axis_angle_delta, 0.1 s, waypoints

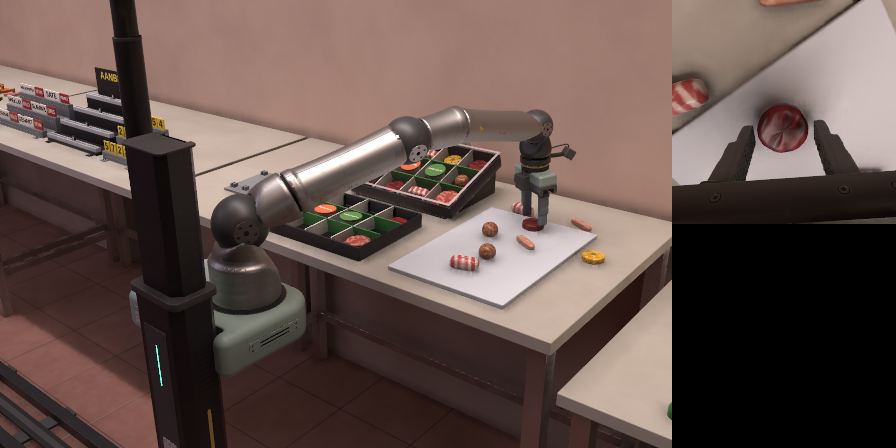R 727 -263 46, 6 -3 -100, -45 -89 0, 56. Base. Camera -831 -1109 762, 66 64 -39, 69 -72 -3

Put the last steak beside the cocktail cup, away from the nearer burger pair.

position: 0.0 0.1 -0.4; rotation: -0.54 -0.78 -0.30 0.1; gripper: 6.6
base: 0.0 0.1 0.0
